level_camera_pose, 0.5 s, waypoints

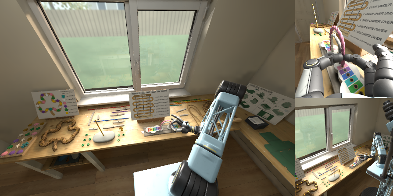R 236 830 576, -92 13 38, 38 0 92, 0, tips 0 -14 159, 30 94 176, 0 8 161, -30 94 176. Base. Camera 906, 0 65 76, 100 0 0
R559707394408513538538500592000t500500500i500500500m500500500r500500500 B500500500

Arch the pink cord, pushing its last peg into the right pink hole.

R559711394409521537537500593000t500517488i500500501m500474481r500502499
